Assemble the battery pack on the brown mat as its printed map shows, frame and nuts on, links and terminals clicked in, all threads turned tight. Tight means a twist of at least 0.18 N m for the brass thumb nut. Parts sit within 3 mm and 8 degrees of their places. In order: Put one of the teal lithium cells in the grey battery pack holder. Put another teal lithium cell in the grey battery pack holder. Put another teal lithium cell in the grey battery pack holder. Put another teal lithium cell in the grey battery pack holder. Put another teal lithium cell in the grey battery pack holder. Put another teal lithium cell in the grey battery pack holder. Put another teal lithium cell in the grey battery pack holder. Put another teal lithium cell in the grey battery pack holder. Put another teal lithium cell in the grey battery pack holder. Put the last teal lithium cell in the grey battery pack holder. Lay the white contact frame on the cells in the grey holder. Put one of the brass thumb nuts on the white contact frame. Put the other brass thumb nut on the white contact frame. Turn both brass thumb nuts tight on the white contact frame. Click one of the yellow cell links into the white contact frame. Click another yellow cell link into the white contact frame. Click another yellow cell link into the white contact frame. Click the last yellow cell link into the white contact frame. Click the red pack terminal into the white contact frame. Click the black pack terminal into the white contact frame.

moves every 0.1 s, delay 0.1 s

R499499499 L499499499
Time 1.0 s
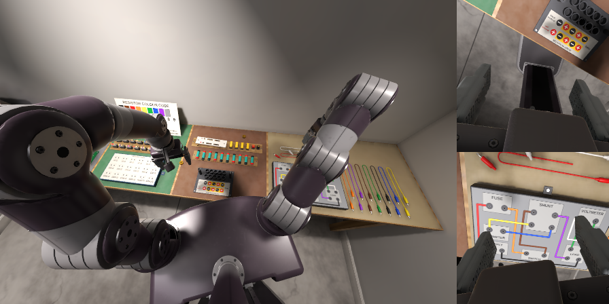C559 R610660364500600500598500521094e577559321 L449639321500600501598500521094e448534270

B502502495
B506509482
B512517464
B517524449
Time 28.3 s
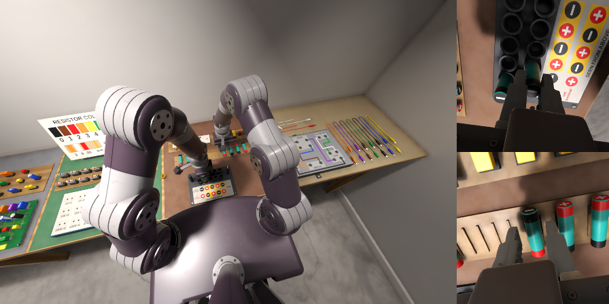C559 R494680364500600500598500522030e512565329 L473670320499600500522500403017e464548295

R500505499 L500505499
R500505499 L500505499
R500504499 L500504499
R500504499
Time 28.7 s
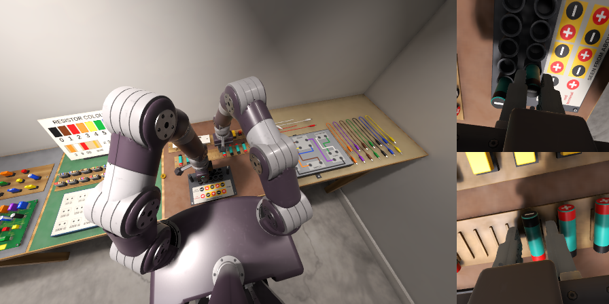C559 R494682364500600500598500522030e511567330 L473672320499600500522500403017e465550296

R500503499 L500500499
R500501499
hold
hold
R500499499500500500484 L500499499500500500510
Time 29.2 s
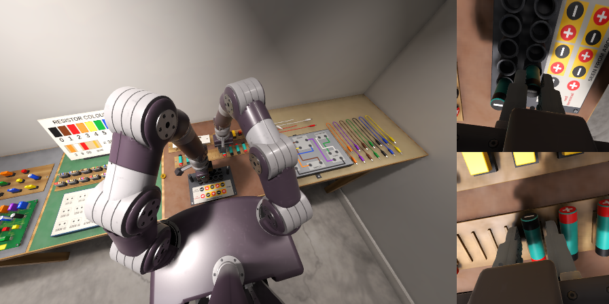C559 R494683364500600500598500522030e511567330 L473672320499600500522500403017e465550297

L500499499500500500508
hold
hold
R500498499 L500497499
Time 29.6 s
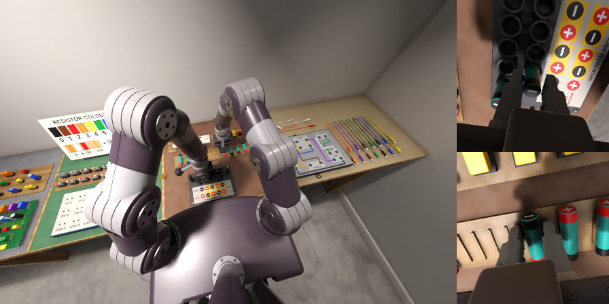C559 R494683364500600500598500522017e511567330 L473672320499600500522500403025e465550297

R500495499 L500493500
R499487498500502502500 L499483501501500499500
R498479495499504504496 L496473502501500497500
R496468489497511510500 L489463507502500493500
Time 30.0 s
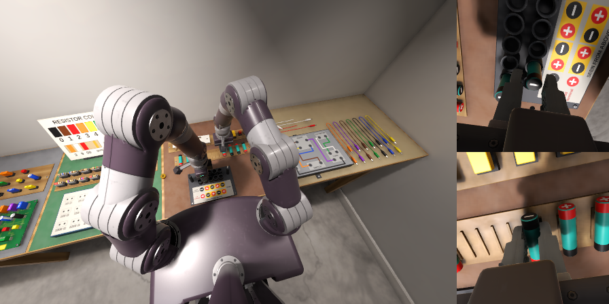C559 R494679364497600500598503519017e513564328 L472666320501600501522500403025e462545292

R492461483494518516500 L482458514503500487500
R489461480491524520500 L476457520504500479500
R487466479488528520500 L473459524506500472500
R487476480485531517500 L475464526507500470500
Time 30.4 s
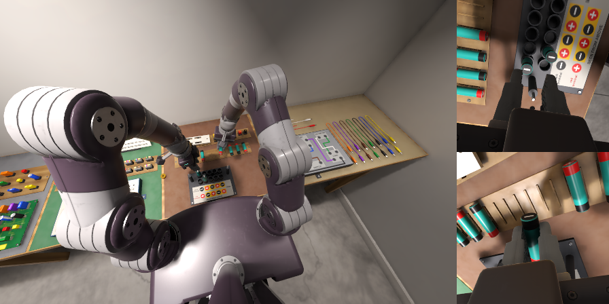C559 R490664357472596494595527486017e521553322 L463649328529596506522499403025e447539283

R486485481483532513500 L480470525507500472500
R486491482481533511500 L491483519506499478500
R487492482480533510500e504497503 L503494512504499485500e489507508
R488492482479532510500 L512502505503500490500
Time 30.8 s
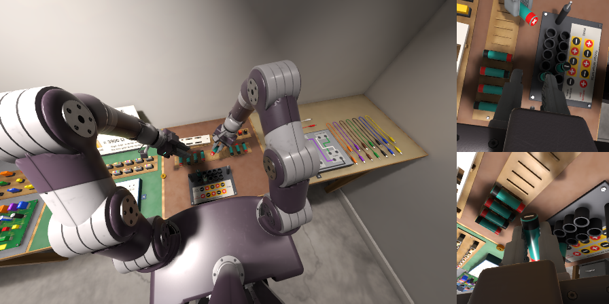C559 R484659349452587489572532438017e525551320 L459641336557581513523500403025e439542285

R488492483477531509500e502500502 L516506503502500492500e496505516
R488493483476529509500e504504502 L517508503502500493500
R488492484476527508500e502503504 L516508503502500493500e499504508
R490494487480521506500e501501502 L516508503501500494500e500509513
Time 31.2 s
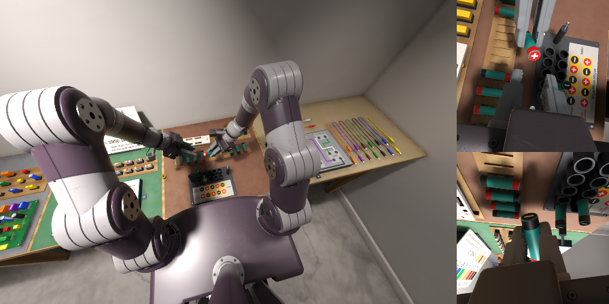C559 R479657343436576485535512407017e526552321 L465644338565574515522500403025e438545290

R493495490486514505500e501503502 L516509502501500495500
R497497494492507503500e501503502 L515512502
R500499497497503501500e500502501 L514512502
L511509502
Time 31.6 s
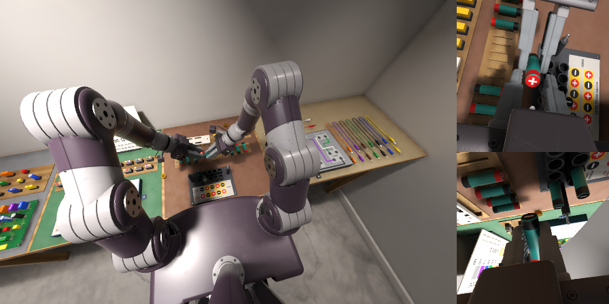C559 R477656340431571484522500402017e526552321 L472649339569571516522500402025e439548296

L507506500
L503502499
hold
R500499499
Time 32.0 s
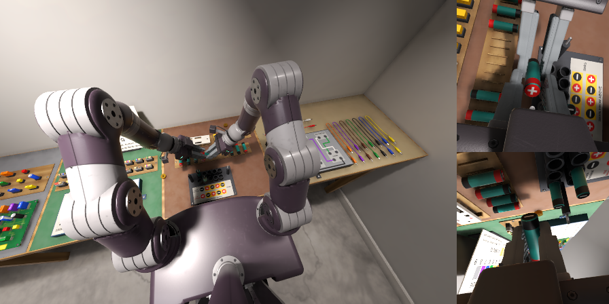C559 R477655340431571485522500402017e526552321 L474651340569571516522500403025e440549297

hold
L500499499500500499489
hold
hold
hold
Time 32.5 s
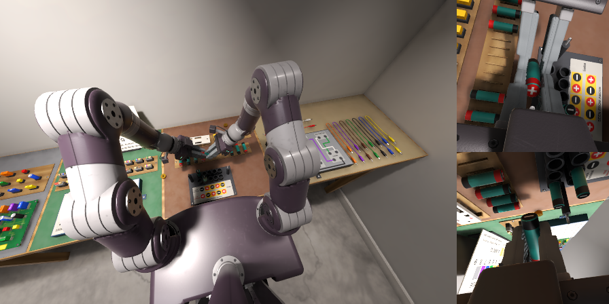C559 R477655340431571485522500402017e526552321 L474651340569571516522500403017e439550297

hold
L501499499500500500496
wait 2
R500499499500500500513
L500499499
R501499499
R503497499
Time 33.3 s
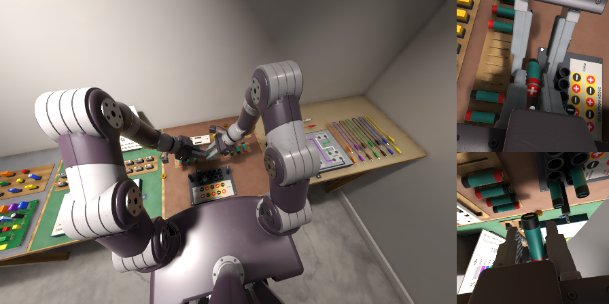C559 R477655340431571485522500402030e526552321 L474651340569571516522500403017e439550297

R507493501501500500500 L500500497500500502500
R513489503502498500500 L499500494499500505500
R519490508507492499500 L497501487497500512500
R523496512514486497500 L496502480495500519500
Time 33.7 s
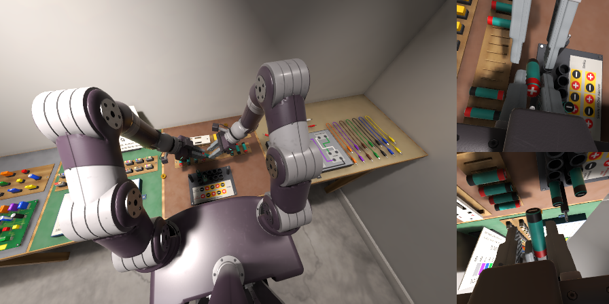C559 R482652342432572485526504404030e529550319 L473651337563576514522500403017e441547294

R524505517520479496500 L494503474494500525500
R524511520524474495500 L492503471493500529500
R524514521524471494500 L491502473494500527500
R524515522525469493500 L492500477495501524500
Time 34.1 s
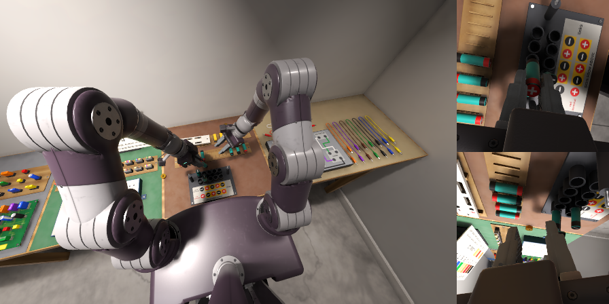C559 R492656350442580487558529424030e532551322 L470652327531595507523500403017e449540285

R523515522523468492500 L494500481495501519500
R521515521522468491500 L495501485496500516500
R517515519520468488500 L495504487497500512500
R512515516518468485500 L496507489498500510500
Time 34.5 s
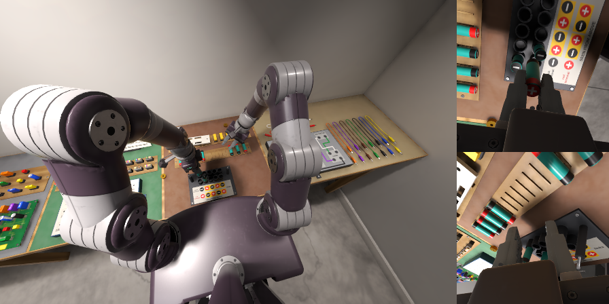C559 R500662359458590490587537468030e531554325 L467653320509600502522500403017e454538282

R508514514516468482500 L497514493498500507500
R506514513514469480500 L498520496499500505500
R504517512511475480500 L499522498
R502520510508481483500 L500520498500500501500
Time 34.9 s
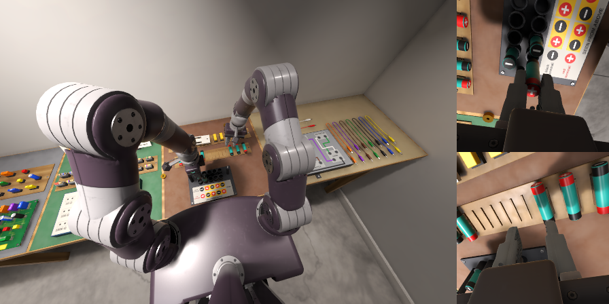C559 R504669365487599496598514513030e524557326 L467661319501600500522500403017e458542288

R501518506505489487500 L500513499
R501514503502496492500 L500506499
R500507500501499496500 L500502499
R500502499 L500500499
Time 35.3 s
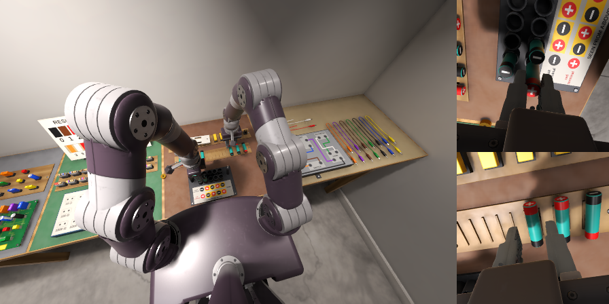C559 R504675367500600500597500524030e519561329 L467665318501600500522500403017e459544291

L500499499500500501500
hold
hold
hold
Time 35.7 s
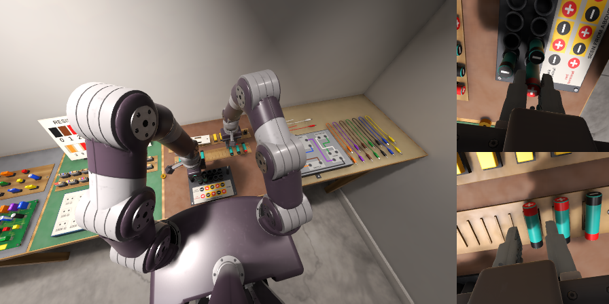C559 R504675367500600500597500524030e519561329 L467665318500600500522500403017e459544291

R500501499 L500501499
R500503499 L500503499
R500504499 L500504499
R500504499500501500500 L500504499
R500504499 L500505499
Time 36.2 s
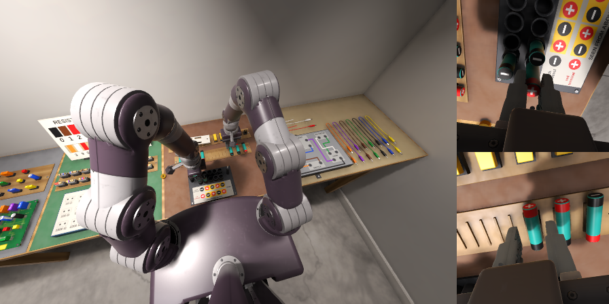C559 R504676367500600500597500524030e518563330 L467666319500600500522500403017e460545293

R500505499 L500505499
R500505499 L500505499
R500505499 L500504499
R500504499 L500504499
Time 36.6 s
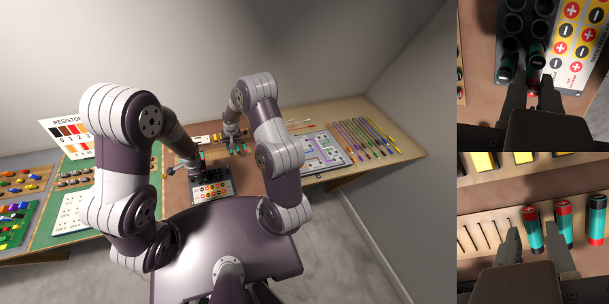C559 R504679367500600500597500523030e518564331 L467669319500600500522500403017e460547295

R500505499 L500505499
R500505499 L500505499
R500505499 L500505499
R500504499 L500504499
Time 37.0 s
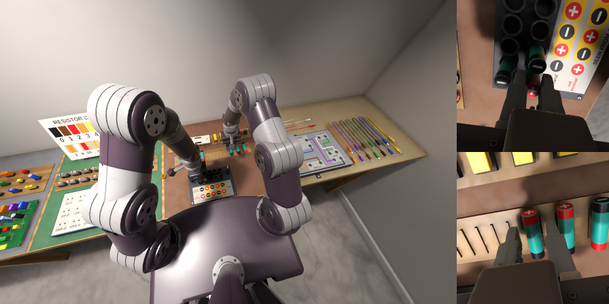C559 R504681367500600500597500523030e517566332 L467671319500600500522500403017e461548297

R500504499 L500503499
R500504499
R500503499 L500500499
hold
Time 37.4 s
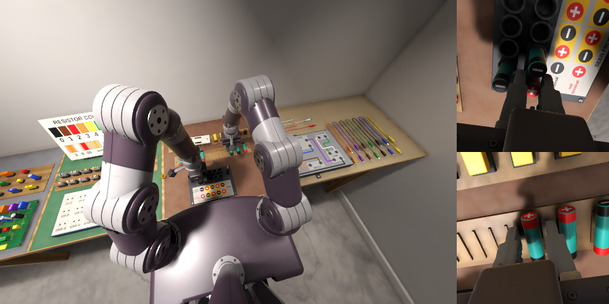C559 R504683367500600500597500523030e517567332 L467672318500600500522500403017e461549297

R500500499
hold
hold
R500499499500500500484 L500499499500500500510
L500499499500500500508
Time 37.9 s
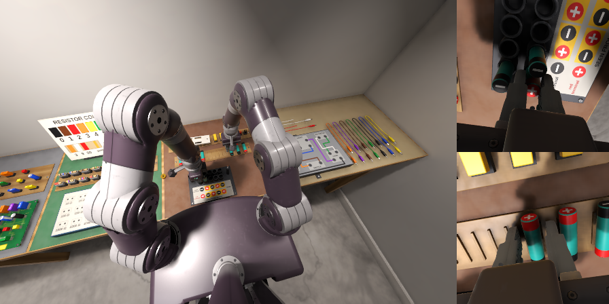C559 R504684367500600500597500523017e517567332 L467672318500600500522500403017e461549297

hold
hold
R500498499500500500496 L500497499
R500495498 L500493500
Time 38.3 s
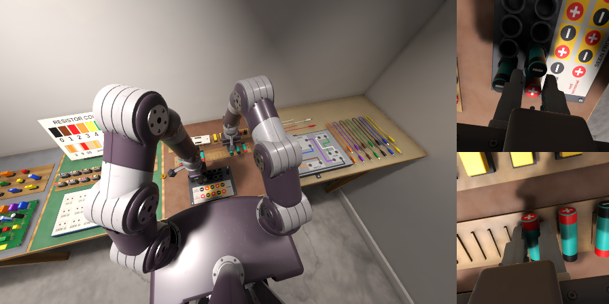C559 R504684367500600500597500523017e517567332 L467672318500600500522500403025e461549297

R498488497500502502500 L499483501501500499500
R496479495499505504500 L497473503501500497500
R491468489497511510500 L492463509502500492500
R485461482494517516500 L487457516503500485500
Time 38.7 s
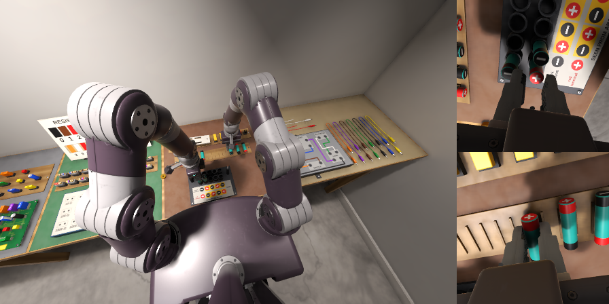C559 R502676364493600498599507515017e520561328 L465662320505600501522500403025e456542289

R481460478491524520500 L483455524505499476500
R479465476488529520500 L482457529506499470500
R479476478486531517500 L486463530508500470500
R479485480483532513500 L491472526508500473500
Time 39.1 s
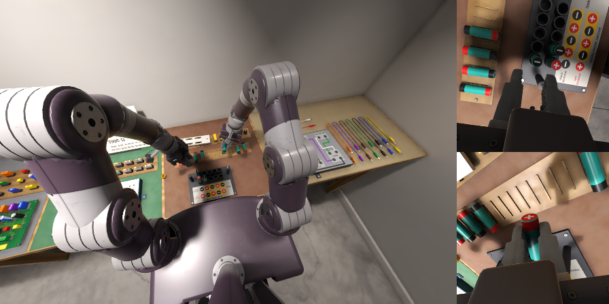C559 R494662356466594493592531475017e526552322 L459645332541591509523499403025e443539283

R479490481481534511500 L500485518506500479500
R480492481480533510500 L509497509504500486500
R481492481479532510500 L514504504502500491500
R481492480477532510500 L516506502502500493500
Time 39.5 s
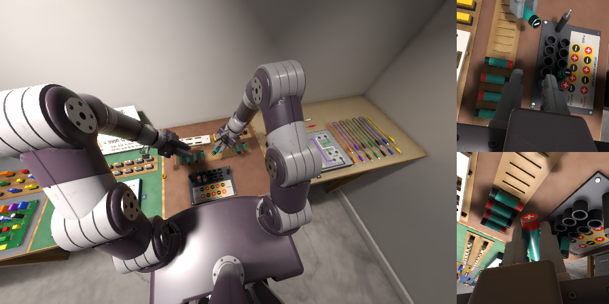C559 R486659348448585488564529429017e527551320 L461642337560578514522500403025e438542288

R481493481476530509500 L516506503502499494500
R482493482475528508500 L515507503502499494500
R485494485479522506500 L515508503501500494500
R490495489485515505500e498501506 L515509503501500495500e500506507
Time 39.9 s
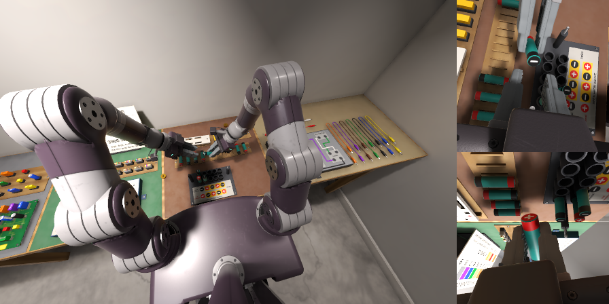C559 R478656342434574485529507405017e526552320 L467645338567573516523500403025e437545292

R495497493491508503500 L515511503501500497500
L514512502
L511510501
R500499499 L507506500
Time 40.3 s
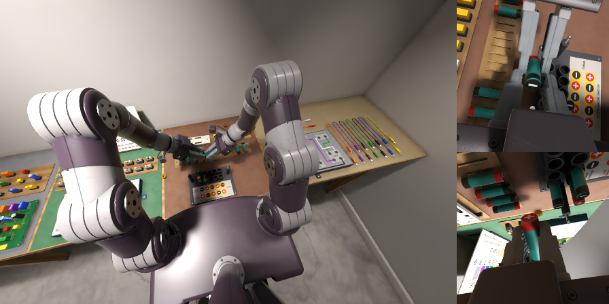C559 R477656340431571484522500402017e526552322 L473650340569571516522500403025e439549296

L503502499
L501500499
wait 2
L500499499500500500489
hold
